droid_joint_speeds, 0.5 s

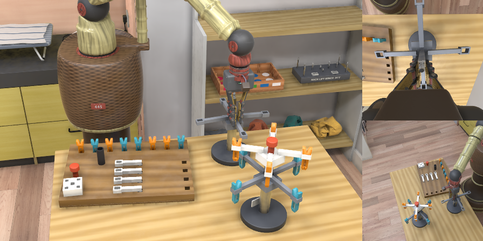R joints -43 43 17 59 0 60 -146, 587 515 173, 0 0 -100, -15 99 0, 11. Torso joints 276. Camera 1973 252 1059, -84 5 -54, 6 100 0

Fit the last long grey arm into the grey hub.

[0.00, 0.00, 0.00, 0.00, 0.00, 0.00, 0.00, 0.82, 0.000]
